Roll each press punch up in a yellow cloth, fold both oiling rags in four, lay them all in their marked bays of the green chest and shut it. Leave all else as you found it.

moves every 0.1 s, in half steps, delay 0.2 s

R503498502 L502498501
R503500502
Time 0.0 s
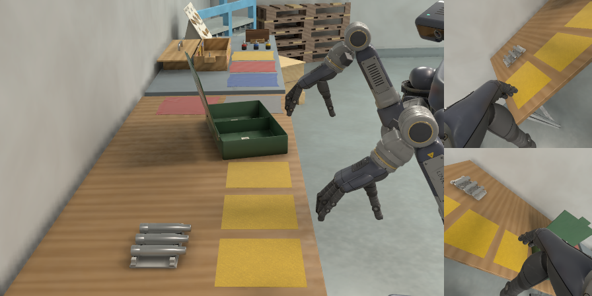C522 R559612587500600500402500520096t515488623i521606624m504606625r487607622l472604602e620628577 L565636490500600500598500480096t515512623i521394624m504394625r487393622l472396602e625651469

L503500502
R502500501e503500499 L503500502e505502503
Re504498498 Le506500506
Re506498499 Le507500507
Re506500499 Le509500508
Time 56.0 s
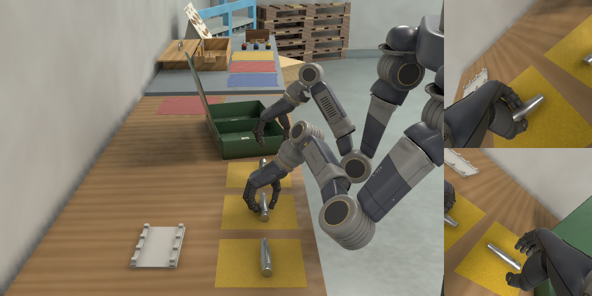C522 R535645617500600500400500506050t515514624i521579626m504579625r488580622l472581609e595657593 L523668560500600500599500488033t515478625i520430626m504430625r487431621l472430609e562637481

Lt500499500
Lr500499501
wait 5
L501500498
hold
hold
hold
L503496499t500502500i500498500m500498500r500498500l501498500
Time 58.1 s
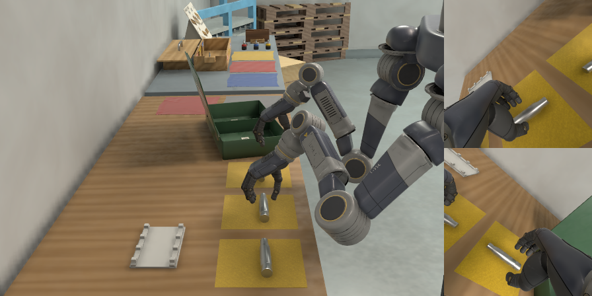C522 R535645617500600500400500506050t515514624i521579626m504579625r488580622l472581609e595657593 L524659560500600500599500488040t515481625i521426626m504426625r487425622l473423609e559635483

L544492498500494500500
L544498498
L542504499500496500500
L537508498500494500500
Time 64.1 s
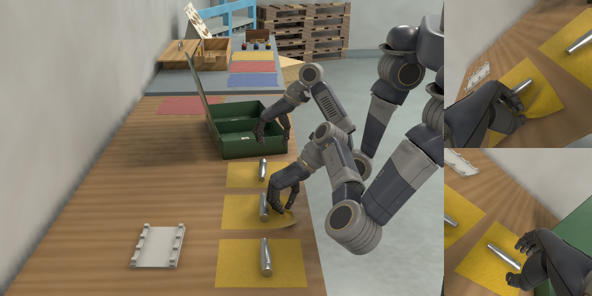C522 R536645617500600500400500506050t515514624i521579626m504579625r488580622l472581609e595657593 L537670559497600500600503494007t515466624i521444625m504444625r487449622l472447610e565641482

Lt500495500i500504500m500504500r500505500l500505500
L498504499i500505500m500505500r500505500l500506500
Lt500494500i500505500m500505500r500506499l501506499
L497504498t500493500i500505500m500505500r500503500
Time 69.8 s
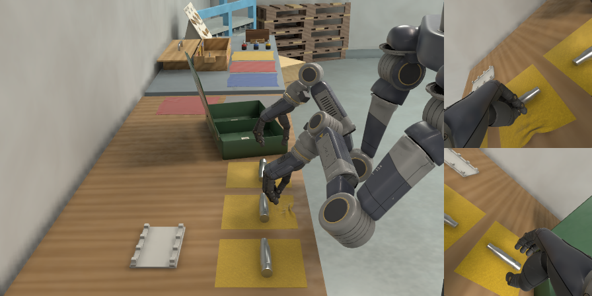C522 R535645616501600500400501506050t515514624i521579626m504579625r488580622l472581609e596657594 L533662560497600500600503494000t514447621i523453624m503449626r487449622l472447609e563637483

R489498488 L489500488t504487493i497509496m501507496 B494494500
R488498489 L489498488t504486493m501508496 B493493500
R487498487 L487498487t504489495i498509496m501507497 B493493500
R487500484 L486498486t505488494m502508496 B492492500
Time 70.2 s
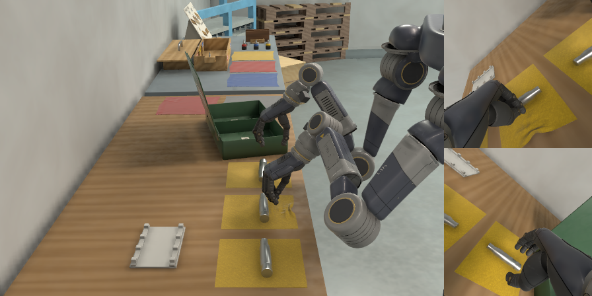C522 R535645616500600500400500506050t515514624i521579626m504579625r488580622l472581609e598656595 L533662559497600500600503494000t513446621i520452625m503448626r487449622l472447609e566637483

R485500483 L482500483t504489495 B492491500
R482498483 L483500482t504490495 B491491500
R481498482 L483498482t504489494 B490491500
R480498479 L480498479 B490490500
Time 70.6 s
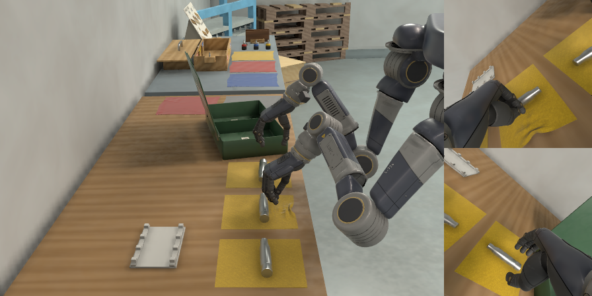C522 R535645616501600500400501506050t515514624i521579626m504579625r488580622l472581609e601656598 L533662559497600500600503494000t513446621i521452625m503448626r487449622l472447609e571637484

R480498479 L480498479t504487493i499510495 B490489500
R479500481 L477500480t504485493i498511495m501509496e499492483 B489489500
R479500481 L477500480t504484492i498511495e498490482 B488489500
R480498477 L478498478t504485492 B488488500
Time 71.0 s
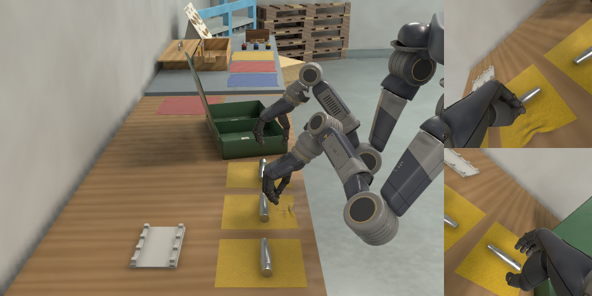C522 R535645616501600500400501506050t515514624i521579626m504579625r488580622l472581609e604655601 L533662559497600500600503494000t513446620i521453624m503448626r487449622l472447609e576636484

R478498476 L480498477t504492496i500508497m502507497 B489488500
R478500478 L477498477t503495497i497505497 B489488500
R476500479 L475500476i497505497m501506497 B488488499
R477498477 L477498477t503490495i497508496m501507496 B488488499
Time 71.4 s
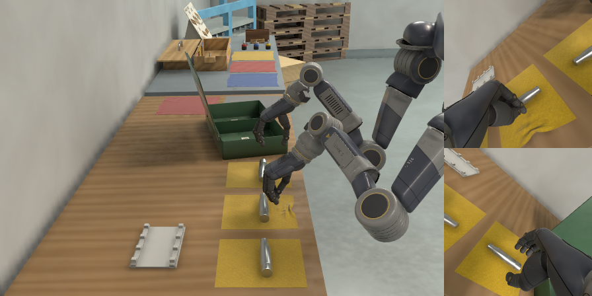C522 R535645616501600500400501506050t515514624i521579626m504579625r488580622l472581609e607653604 L533662559497600500600503494000t514446621i522453625m504448626r487449622l472447609e582635485

R478498478 L478498478t505482490i498512494m501509495 B488488500
R478498478 L478498478t505481490i498513494m501510495 B488488500
R478498478 L478498478t505482490 B489489500
R478498478 L477498480t505487493i499511495m502509496 B489489500
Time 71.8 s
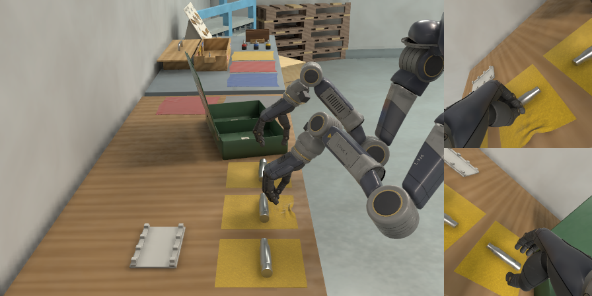C522 R536645617501600500400501506050t515514624i521579626m504579625r488580622l472581609e610652607 L533662559497600500600503494000t513445620i521452624m502448626r487449622l472447609e589635487

R478500478 L478500478t504492496i498508497m502506497 B489489500
R482500481 L480500479i498507497 B489489500
R482498483 L482498483t504493497 B490490500
R482498483 L482498483e497490491 B491490500
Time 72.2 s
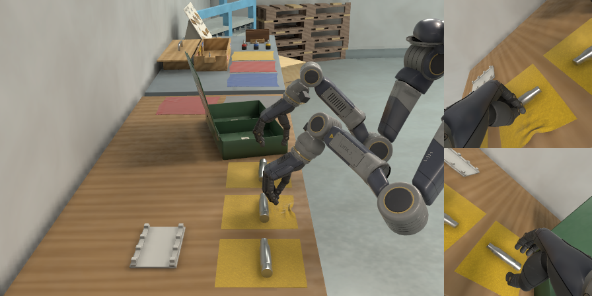C522 R536645616501600500400501506050t515514624i521579626m504579625r488580622l472581609e613650610 L533662559497600500600503494000t513445620i521452625m502448626r487449622l472447609e595634490

R482500483 L482498483t504491496m502507496 B491491500
R484500484 L484500484i499508496 B492492500
R486498486 L487498484 B492492500
R487498487 L488498485t504489495i499510496m502508496 B493493500
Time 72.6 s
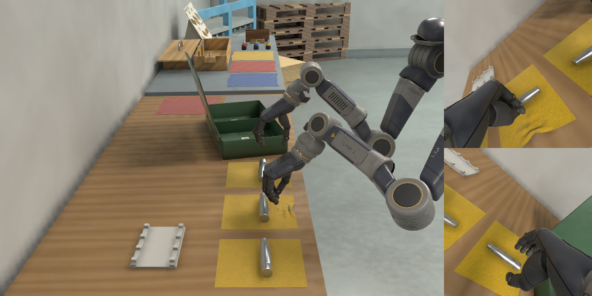C522 R536646617501600500400501506050t515514624i521579626m504579625r488580622l472581609e615649613 L533662560497600500600503494000t513445620i521452624m503448626r487449622l472447609e599633491

R491498489 L489498491t505487493i499511495m502509496 B494494500
R491498489 L489498491t504490495i499510496m502508496 B495494500
R489500491 L489500491t503493497i498507497m501507497 B495495500
R494498494 L493500493 B496496500
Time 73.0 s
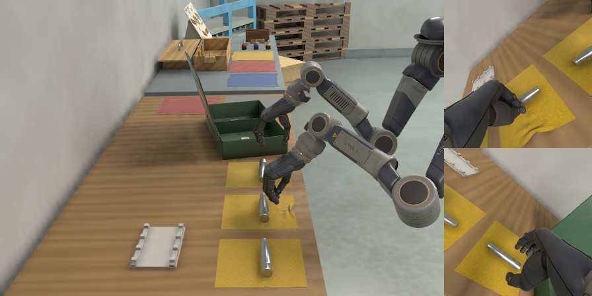C522 R536645616501600500400501506050t515514624i521579626m504579625r488580622l472581609e617647614 L533662560497600500600503494000t514445620i523453624m503448626r487449622l472447609e602632493

R497498493 L497498493t503495497m501506497 B497497500
L499498494t503497499i498505498m502505497 B497497500
R498500499 Lt503496498i499506497
Lt504492496i499508496m501507496
